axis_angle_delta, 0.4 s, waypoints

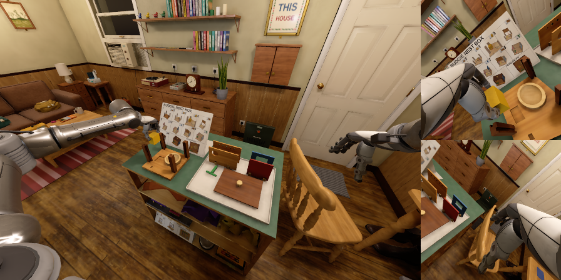R 535 -343 346, 0 0 -100, 100 0 0, 104, tips 9 -10 133, 25 112 135, 7 113 135, -11 113 131. L 718 464 210, 4 4 -100, -97 25 -3, 30, tips 13 -17 134, 16 -77 135, 7 -49 68, -11 -47 60. Base. Head 11 37. Camera 140 18 677, 78 16 -61, 20 -98 0

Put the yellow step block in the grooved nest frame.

right position: 0.0 0.0 0.0
left position: 0.0 1.1 -9.9; rotation: -0.08 0.95 -0.31 0.2; gripper: 1.5; thumb: 0.0 -1.8 -0.3; index: 0.2 1.7 -0.4; middle: 0.0 0.1 0.1; ring: 0.0 0.1 0.0
base: 0.0 0.0 0.0
head: -0.1 0.1
